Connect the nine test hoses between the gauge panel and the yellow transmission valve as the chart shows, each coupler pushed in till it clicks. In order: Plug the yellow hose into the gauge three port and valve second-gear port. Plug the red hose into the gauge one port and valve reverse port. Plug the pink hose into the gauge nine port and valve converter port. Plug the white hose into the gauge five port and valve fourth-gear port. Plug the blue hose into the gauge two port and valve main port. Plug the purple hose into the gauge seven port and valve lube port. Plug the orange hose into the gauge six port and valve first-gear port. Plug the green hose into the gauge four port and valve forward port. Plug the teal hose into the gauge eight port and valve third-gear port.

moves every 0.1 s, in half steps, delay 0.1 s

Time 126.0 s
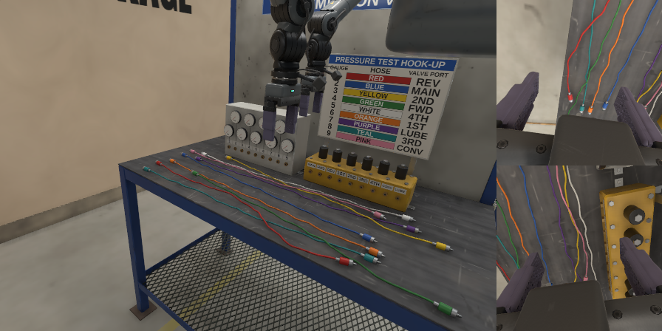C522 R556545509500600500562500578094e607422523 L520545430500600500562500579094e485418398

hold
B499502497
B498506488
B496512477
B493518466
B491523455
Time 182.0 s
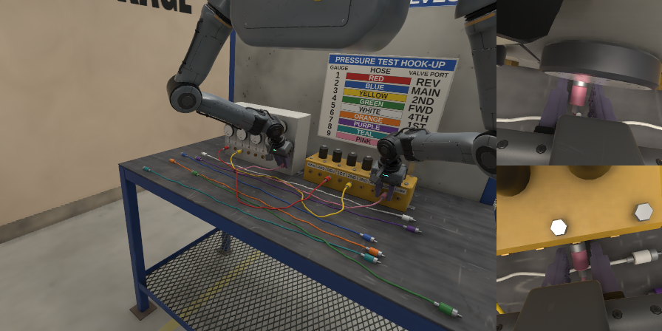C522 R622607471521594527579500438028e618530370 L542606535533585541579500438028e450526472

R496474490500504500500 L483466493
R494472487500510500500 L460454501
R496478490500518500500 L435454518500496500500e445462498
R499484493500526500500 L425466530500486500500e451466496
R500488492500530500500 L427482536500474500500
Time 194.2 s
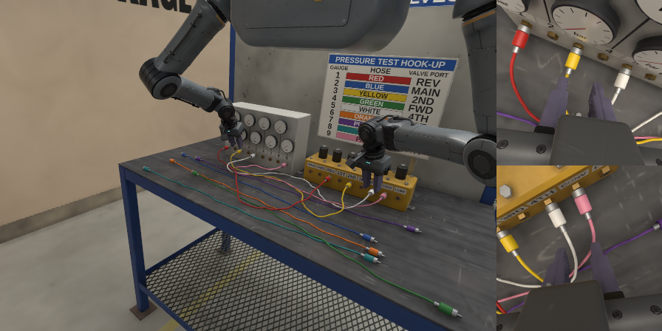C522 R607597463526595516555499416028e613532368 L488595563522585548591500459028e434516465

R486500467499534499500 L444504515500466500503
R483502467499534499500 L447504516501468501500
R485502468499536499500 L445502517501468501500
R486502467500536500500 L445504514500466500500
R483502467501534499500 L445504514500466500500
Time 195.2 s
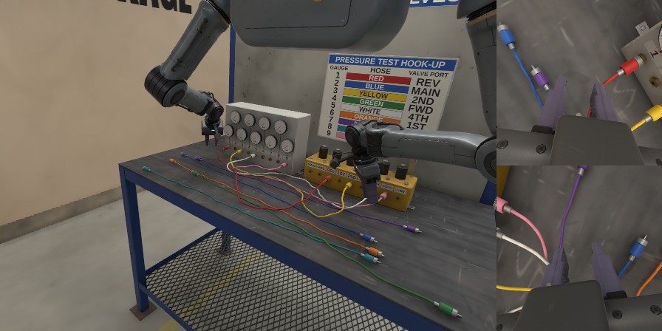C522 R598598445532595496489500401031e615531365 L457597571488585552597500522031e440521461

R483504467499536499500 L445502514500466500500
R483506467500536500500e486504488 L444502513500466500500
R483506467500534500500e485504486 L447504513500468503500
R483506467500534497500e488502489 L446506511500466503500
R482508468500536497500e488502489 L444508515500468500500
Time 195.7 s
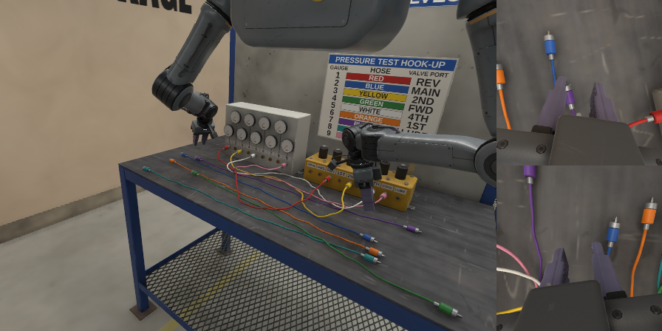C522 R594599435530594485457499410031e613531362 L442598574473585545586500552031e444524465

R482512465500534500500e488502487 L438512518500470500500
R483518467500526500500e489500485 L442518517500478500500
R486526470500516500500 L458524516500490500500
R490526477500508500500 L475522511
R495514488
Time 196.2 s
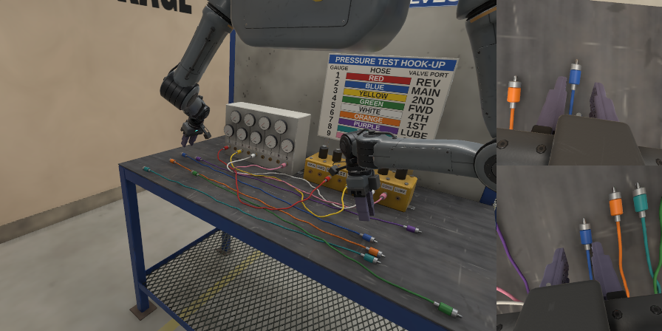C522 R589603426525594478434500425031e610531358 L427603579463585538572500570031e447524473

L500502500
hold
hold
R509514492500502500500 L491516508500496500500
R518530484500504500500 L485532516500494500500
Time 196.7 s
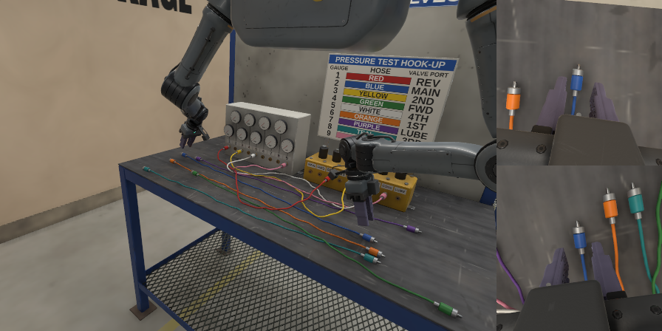C522 R588605425525594477433500426031e610531358 L425605580463585538571500570031e447524475

R518540484500504500500 L483538518500496500500
R513542488500504500500 L486540515500496500500
R506538492 L491536508
R504530496 L497528503
R501518499 L500518500
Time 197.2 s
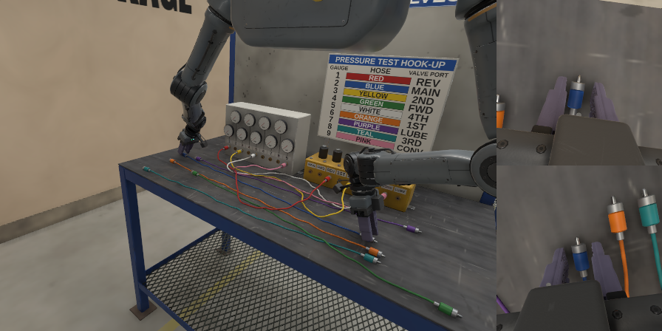C522 R592616421525594476431500428031e606532355 L422615583462585536569500573031e451524484

L500508500
R499502501
hold
R500500500
R500500500500500500469 L500500500500500500469
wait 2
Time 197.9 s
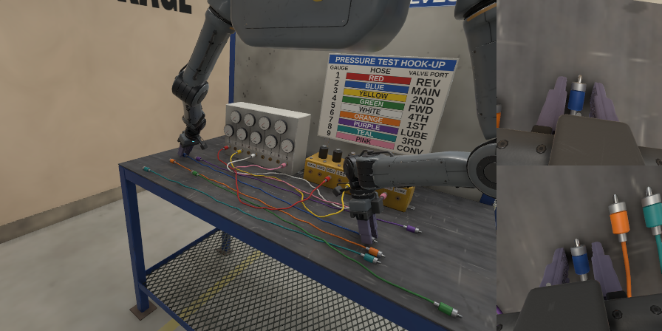C522 R592618421525594476431500428031e605532355 L422617583462585536569500573031e452524486

hold
hold
hold
R500496500 L501498499
R498476507 L503480497
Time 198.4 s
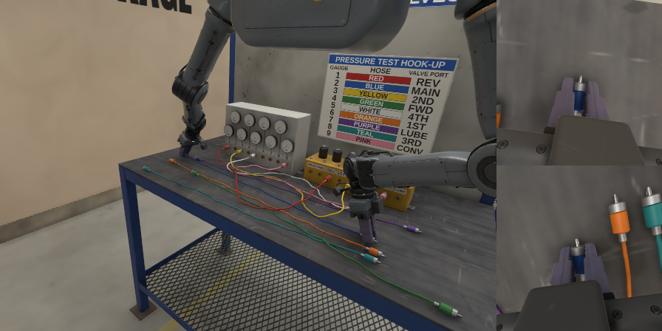C522 R592618421525594476431500428016e605532355 L422617583462585536569500573016e452524486

R498452515500498500500 L506460497500502500500e476496473
R498436537503492500500 L513446499500510500500e471492467
R499434552503484500500 L520442501500518500500
R501448558504474499500 L524452503500524500500
R503464557506468500500 L524464506500528500500
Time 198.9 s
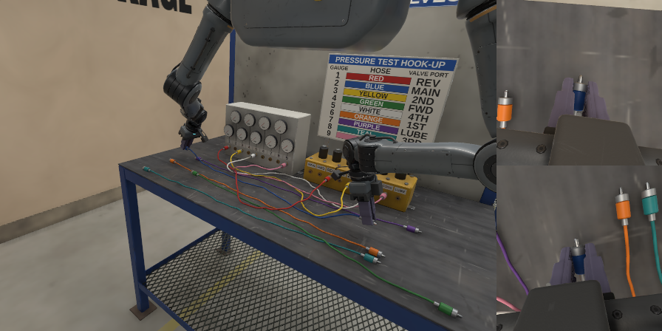C522 R592605428526594480436501423016e610531359 L425606583464585539574500567016e447523478

R503472557507466502500 L528470507500530500500
R501478558510466502500 L531472507500530500500
R498482561508466500500 L534476507500530500500
R497484562508466500500 L536478508500530500500
R495484561508466500500 L538480506500530500500
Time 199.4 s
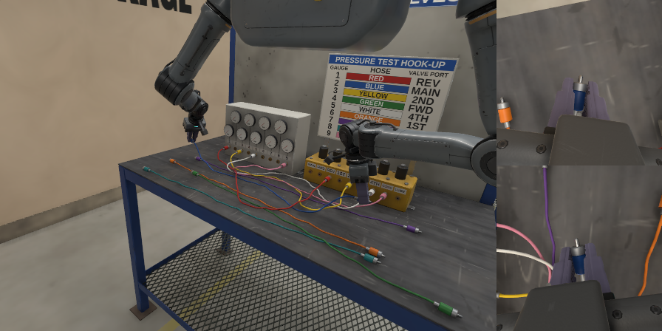C522 R592597445530595495463507407016e614531366 L433597584476585547590500544016e442521474

R492486560507464502500 L541484504499530499500
R487486560507464502500 L541486501499530499500
R484488560508466500500 L540484499500530500500
R481490560508466500500 L541488495501532499500e482488498
R477490558508466500500 L543490494501532499500
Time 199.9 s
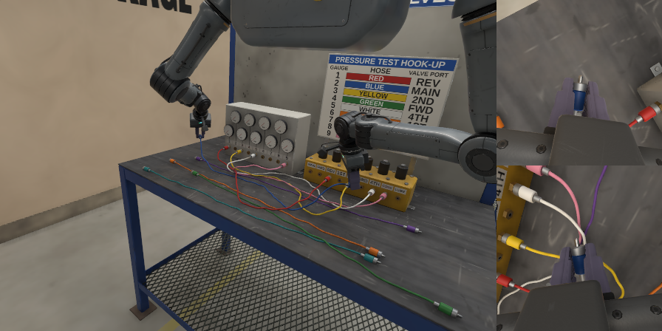C522 R589593462528595512496514401016e614532374 L444592585491585552599501517016e439519473

R473490557510466502500 L541490492500530500500
R473492554508466500500 L543492491499530499500
R470494554507466502500 L542494487499530499500
R465494553507466502500 L539494487500530500500
R463494552508466500500 L540494485500530500500
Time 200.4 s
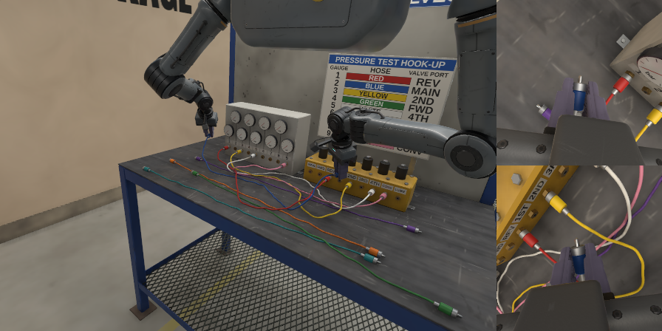C522 R582591477521594527528521406016e611533382 L456590583507585553599500487016e435516472

R465496550508464500500e496498531 L542496484500530500500
R465496550510464502500 L540500485500530500500
R465496550508466503500 L540502485500530500500
R462500550507466502500 L540506485500530500500
R460504552508466500500 L539512487500530500500
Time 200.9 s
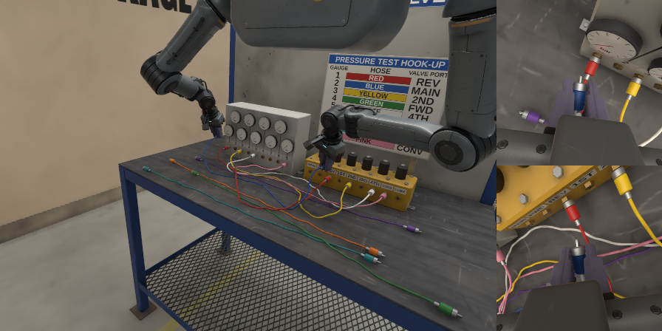C522 R572590492509591540557528423016e609533390 L467589578521585549591500459016e433513473

R463516560508470500500 L542524489499530499500
R462530566506474500500 L544536492499526499500
R471548561 L537548499500516500500
R486562550501496501500e477486558 L528556504
R497560532 L520552504
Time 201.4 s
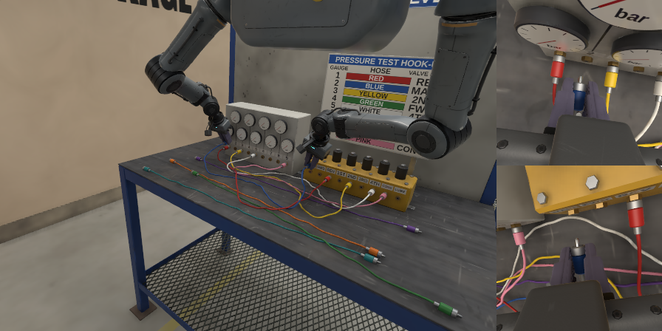C522 R562597508498589545574532441016e604531404 L478598576533585542579500438016e435514479

R505546517 L511538506
R503528506 L503520503
hold
L500500500
hold
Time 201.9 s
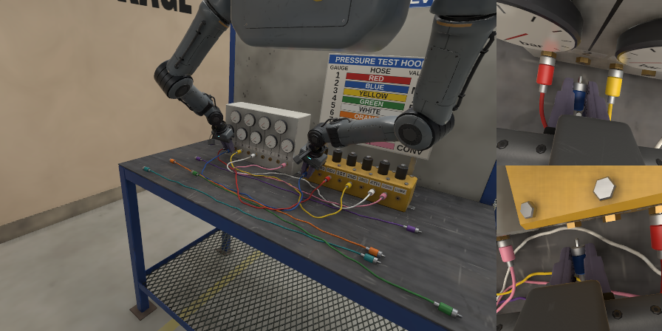C522 R562607513497589546574533442016e600529411 L481606577533585542579500438016e440517481

L501500501
R505500506 L505500506
R511500512 L509500513
R511500515 L512500516
R511500515 L511500515
R511500515 L511498515
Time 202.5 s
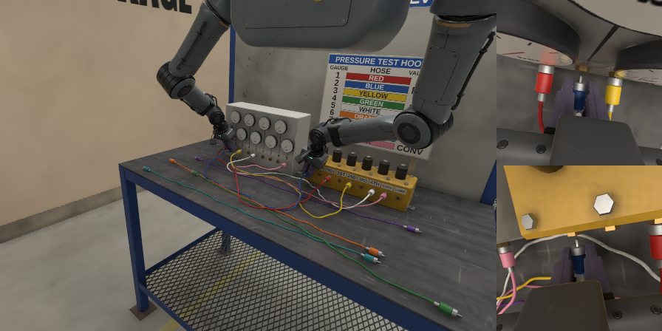C522 R564607515497589546574533442016e600529412 L483607579533585542579500438016e442518484

R515500516 L512498516
R519500521 L517498522
R521500527 L521496527
R523500528 L522496531
R523498528 L522496531
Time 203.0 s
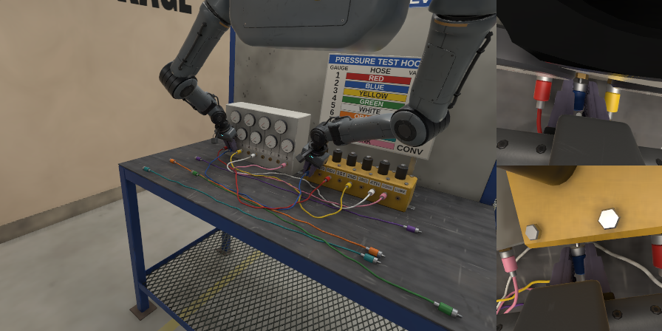C522 R564607517496589545575532442016e600528415 L484607581532586540579500438016e443518487

hold
R519498521503502497500 L517496522
R512498513 L511496515
R505498506 L504496504
R501498499 L499496499
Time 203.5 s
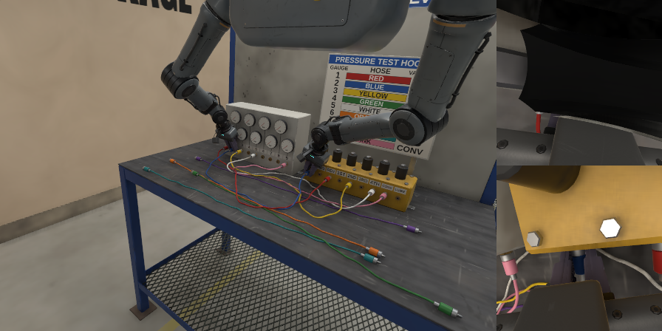C522 R565607518496589545575532442016e599528415 L485607582532586540579500438016e444518488

R499498496 L496496496
R499498496 L496496496
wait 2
R497498494500500500512 L496496496500500500512
hold
R497498494
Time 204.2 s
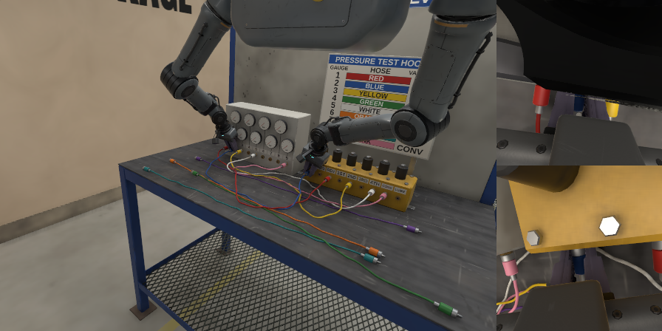C522 R565607518497589546574533442016e599528414 L485607582533585541579500438016e443518486

hold
hold
hold
R500490494 L496488496
R500468482e521504481 L486470488
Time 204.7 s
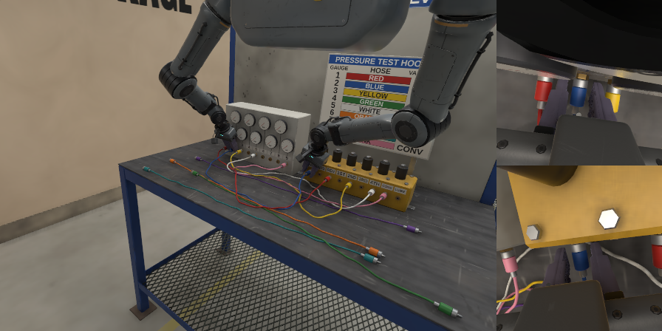C522 R564607517497589546574533442028e599528413 L484606581532585542579500438028e443518485

R508454461499502499500 L480464483500492500500
R529452442499506499500 L478472487500480500500
R543466432497514500500 L479482489500472500500
R547484436494526500500 L479486492500468500500
R546496443492534500500 L475488493500466500500
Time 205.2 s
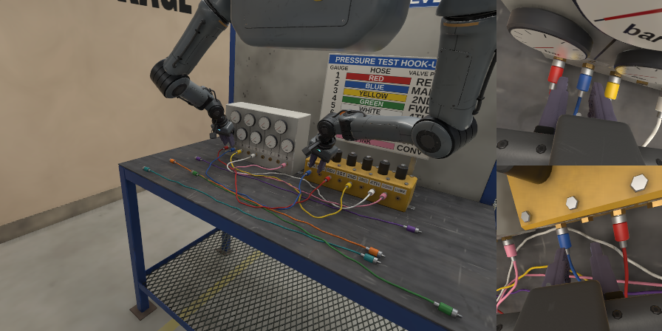C522 R570597505500589545571531437028e607531400 L479599578527585545586500449028e438517477

R545500449490536498500 L473490494501466499500
R547504450490536498500 L475494493500466500503
R547504450492536500500 L473496494500466500500
R547504450493536498503 L473496494500466500500
R545504449492534497500 L474500491500466500500
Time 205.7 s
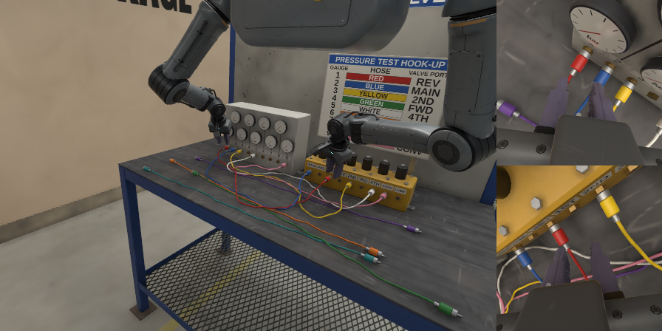C522 R583596490514593535546525415028e609533388 L472596576511585552598500480030e440520468

R545506449490534498500 L475500493501466501500
R547506450490536498500 L474502491501466501500
R544504450490536498504 L472502493500466500500
R545504449492534500500 L472502493500466500500
R545502449493534498500 L473502494500468500500
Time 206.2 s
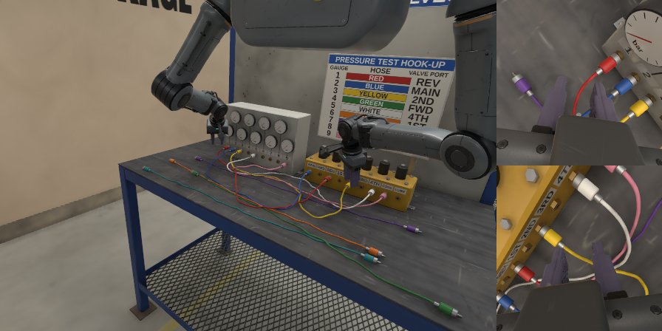C522 R595598476525595520515517403032e610534380 L465596574494585553599500513031e444524463

R544504447492536497500 L475504493500468500500
R544504450490536498500 L474504491500466500500e506504500
R541504450490536498500 L474506491500466500500
R542504448490536498500 L472506493500466503500
R544502447492534500500 L474506491499466501500
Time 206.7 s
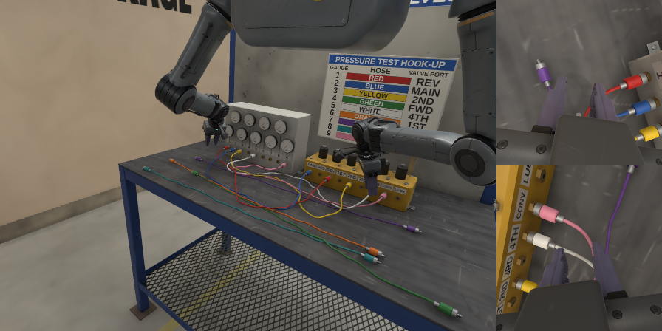C522 R607599461530595503482509402032e610533372 L457597572478585548590499543031e447525462

R542502448493534498500 L474506491500466500500
R540506448492536497500 L474508491500466500500
R545508446490534498500 L476508492501466501500
R553512442492530500500 L476510492501468501500
R550518447494522500500 L478516493500474500500
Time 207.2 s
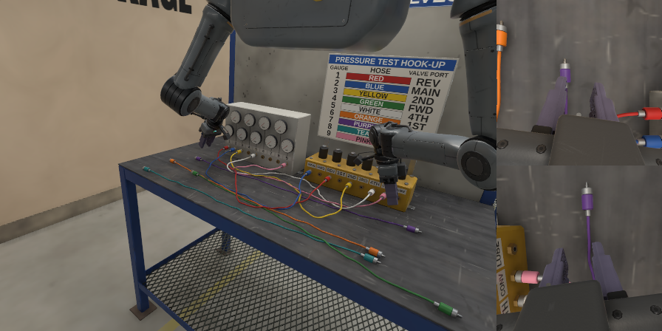C522 R620600447529595485450502413032e609533366 L450599569463585538571500570031e450527464

R539526462 L480526496500482500500
R525524480499502499500 L485524498
R512512492 L492510500499498501500
hold
L501500501500500500500
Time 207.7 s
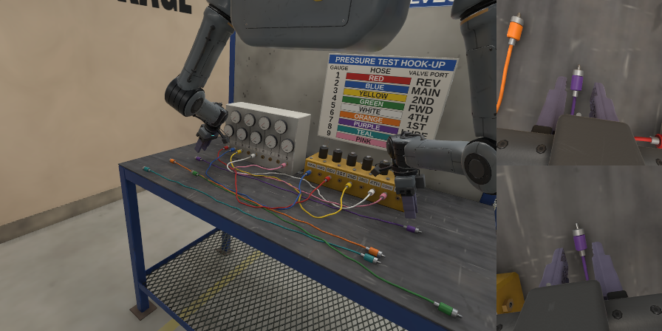C522 R629605438528594480442500419032e607533361 L445604568458585532560500580031e452528467

hold
R504508496 L494508503
R513524491 L485522511500498500500
R515536487 L482534513500496500500
R513542488 L485542513
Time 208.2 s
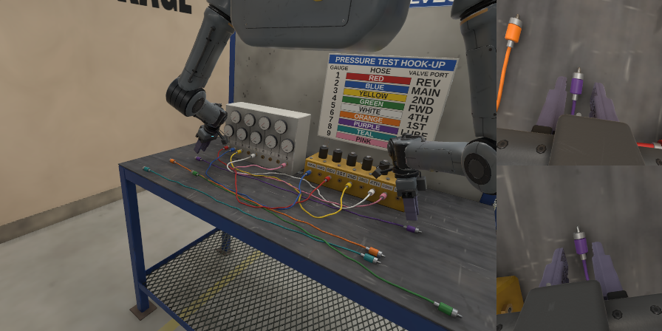C522 R630607437528594480442500419032e607533361 L444607569457585532560500580031e453528469

R510540493 L490540509
R506534497 L494532505
R501522499e504500502 L499522501
R499512499 L499512499
R501504499 L500506500
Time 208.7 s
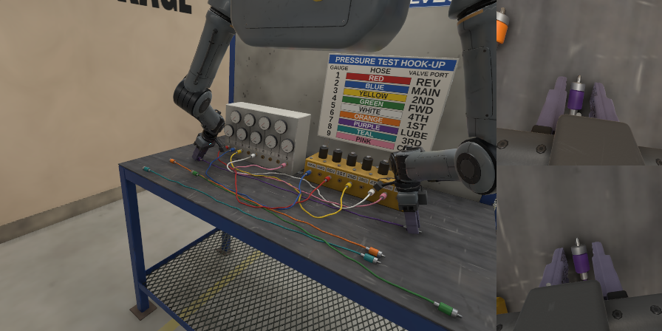C522 R632617435528594480442500419032e605534362 L441616571457585531559500581031e456529474

hold
hold
R499500501500500500468 L500500500500498500469
hold
hold
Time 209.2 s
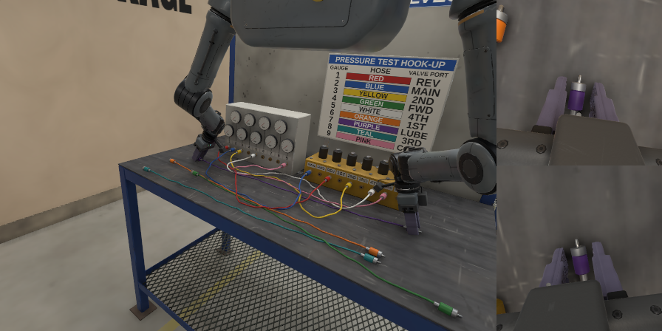C522 R632618435528594480442500419032e606534362 L441617571457585531558500581031e457529474

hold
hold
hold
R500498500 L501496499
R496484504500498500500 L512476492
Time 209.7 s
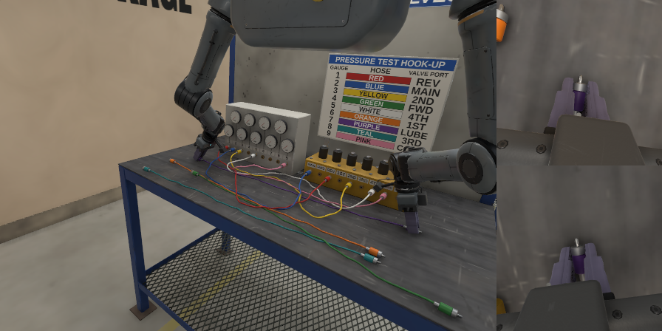C522 R632618435528594480442500419016e606534362 L441617571457585531558500581016e457529474

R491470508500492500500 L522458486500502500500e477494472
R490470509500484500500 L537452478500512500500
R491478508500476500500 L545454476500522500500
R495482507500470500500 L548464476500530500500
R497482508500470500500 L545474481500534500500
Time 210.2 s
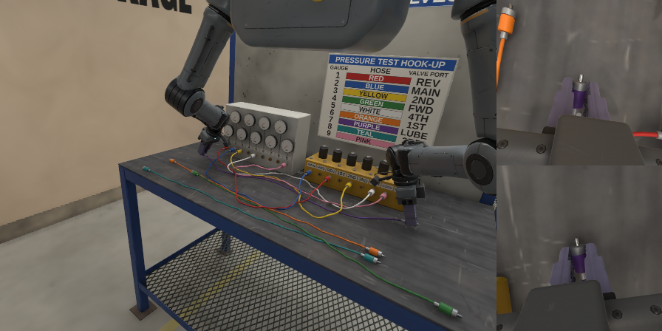C522 R630612437530594483452500412018e608533360 L449607567460585535565500576018e451528466

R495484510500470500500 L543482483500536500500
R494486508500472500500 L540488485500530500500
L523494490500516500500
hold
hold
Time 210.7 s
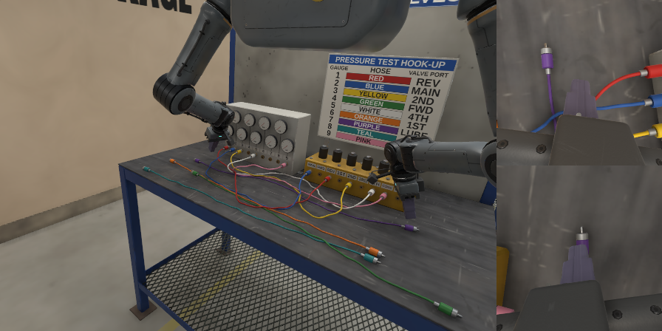C522 R629608439533594491474500403000e612530357 L459602562470585544583500556000e446525458

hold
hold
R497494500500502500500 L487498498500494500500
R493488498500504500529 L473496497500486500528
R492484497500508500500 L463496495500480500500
